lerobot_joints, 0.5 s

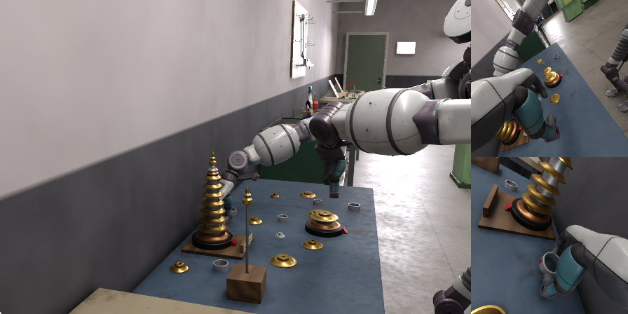R joints 98 8 -105 37 125 -37 -49, 932 52 6, 2 3 -100, 50 87 3, 30, tips 23 23 138, 24 93 139, 9 54 90. L joints 110 83 -96 122 117 -58 -56, 506 310 243, 0 -3 -100, -11 99 -3, 30, tips 24 -23 134, 24 -93 136, 9 -55 93. Torso joints 481. Base. Camera 452 1531 603, 26 -94 -21, -96 -27 1
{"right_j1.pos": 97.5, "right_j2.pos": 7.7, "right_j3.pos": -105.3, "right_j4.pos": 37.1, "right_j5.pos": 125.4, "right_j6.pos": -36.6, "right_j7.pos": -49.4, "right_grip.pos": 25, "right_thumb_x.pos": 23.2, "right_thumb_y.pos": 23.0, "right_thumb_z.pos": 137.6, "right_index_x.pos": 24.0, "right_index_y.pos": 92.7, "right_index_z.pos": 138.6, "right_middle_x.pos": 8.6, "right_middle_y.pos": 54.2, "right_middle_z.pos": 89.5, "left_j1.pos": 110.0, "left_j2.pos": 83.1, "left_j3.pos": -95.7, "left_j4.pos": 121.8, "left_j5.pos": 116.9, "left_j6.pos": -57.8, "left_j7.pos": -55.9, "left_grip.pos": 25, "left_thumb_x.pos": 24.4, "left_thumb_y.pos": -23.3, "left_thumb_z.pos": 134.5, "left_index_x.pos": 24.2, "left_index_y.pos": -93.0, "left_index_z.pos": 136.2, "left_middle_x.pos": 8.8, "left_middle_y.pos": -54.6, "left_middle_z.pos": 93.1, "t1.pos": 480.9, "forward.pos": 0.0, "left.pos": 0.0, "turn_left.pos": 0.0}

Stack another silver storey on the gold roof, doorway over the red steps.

{"right_j1.pos": 98.9, "right_j2.pos": 9.2, "right_j3.pos": -106.0, "right_j4.pos": 40.5, "right_j5.pos": 124.3, "right_j6.pos": -36.0, "right_j7.pos": -46.9, "right_grip.pos": 13, "right_thumb_x.pos": 24.2, "right_thumb_y.pos": 30.0, "right_thumb_z.pos": 135.6, "right_index_x.pos": 25.0, "right_index_y.pos": 85.7, "right_index_z.pos": 135.6, "right_middle_x.pos": 8.6, "right_middle_y.pos": 54.3, "right_middle_z.pos": 81.8, "left_j1.pos": 110.1, "left_j2.pos": 83.1, "left_j3.pos": -95.7, "left_j4.pos": 121.9, "left_j5.pos": 116.9, "left_j6.pos": -57.8, "left_j7.pos": -55.9, "left_grip.pos": 26, "left_thumb_x.pos": 23.7, "left_thumb_y.pos": -23.2, "left_thumb_z.pos": 134.7, "left_index_x.pos": 24.1, "left_index_y.pos": -93.6, "left_index_z.pos": 136.1, "left_middle_x.pos": 8.8, "left_middle_y.pos": -54.7, "left_middle_z.pos": 93.2, "t1.pos": 480.9, "forward.pos": 0.1, "left.pos": 0.1, "turn_left.pos": 0.0}
